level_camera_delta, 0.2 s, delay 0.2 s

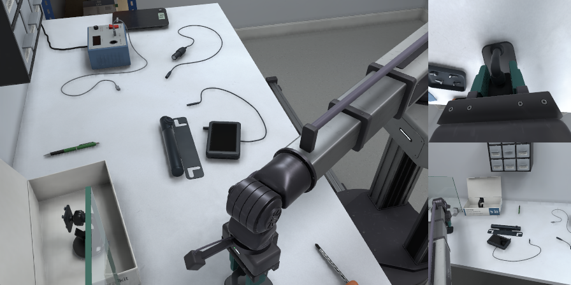R 57 655 396, 0 100 0, -54 0 84, 36. Camera 709, 0 66 75, 100 0 0

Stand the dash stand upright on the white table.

R500462500500500500466
